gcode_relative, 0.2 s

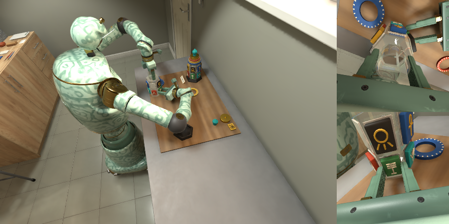R 402 -126 53, -32 90 -30, 94 34 0, 31. L 383 -74 168, 0 1 -100, -19 -98 -1, 52. Base. Camera 45 -826 787, 30 55 -78, 80 -59 -11

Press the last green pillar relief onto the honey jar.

T1 G91 G1 X0.0 Y0.0 Z0.0 A0.2 B-0.1 C-0.2 S40.8
T2 G91 G1 X0.0 Y0.0 Z0.0 A0.0 B0.0 C0.0 S41.5
